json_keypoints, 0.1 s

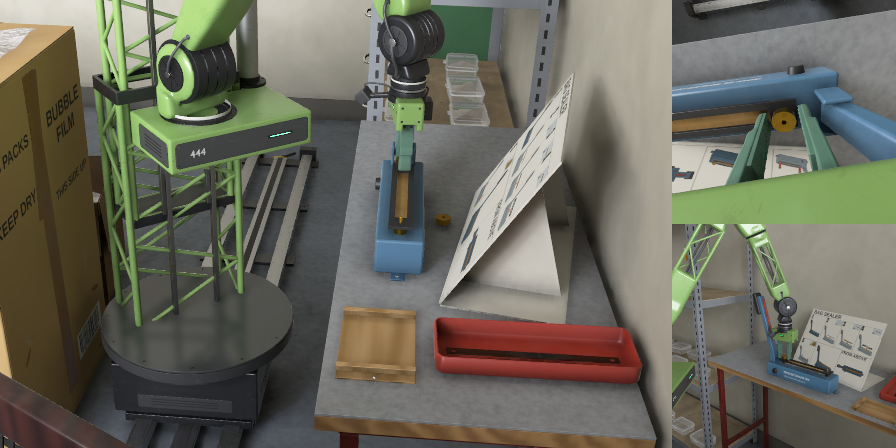R 619 141 84, 0 0 -100, -85 53 0, 36. Base. Camera 1802 -841 757, -72 51 -46, 57 82 2
{"arm": {"points": [618.8, 140.8, 204.5, 642.3, 126.1, 84.4, 594.8, 155.6, 84.5]}, "base": [0.0, 0.0, 0.000]}

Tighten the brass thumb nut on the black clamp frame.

{"arm": {"points": [618.9, 140.9, 204.6, 646.2, 135.2, 84.6, 590.9, 146.5, 84.7]}}
